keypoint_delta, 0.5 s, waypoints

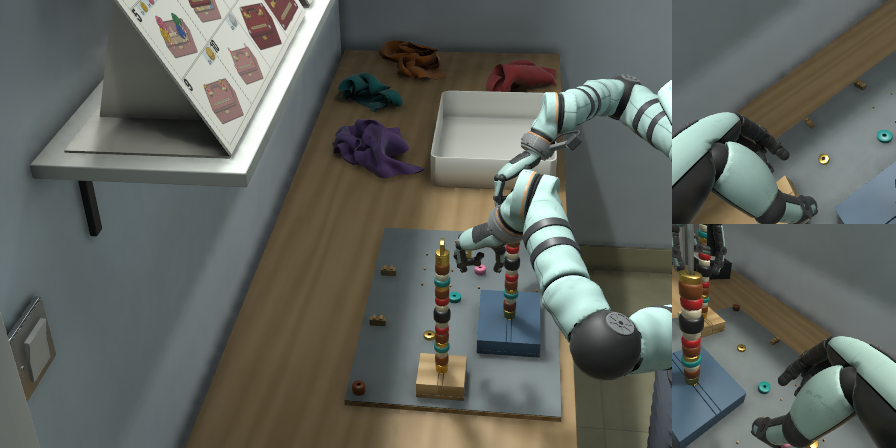R 282 1002 1582, 3 90 -44, -99 -4 -14, 24, tips 13 14 104, 13 65 105, 5 37 62. L 190 973 1370, 13 96 23, 98 -9 -19, 27, tips 13 -12 104, 13 -67 106, 5 -36 62. Base. Camera 1176, -3 54 84, 100 5 0

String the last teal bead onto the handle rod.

R551577595509503513520505505t500500500i500500500m500500500 L458534623524491503520494523t500500500i500500499m500500500 B500500500
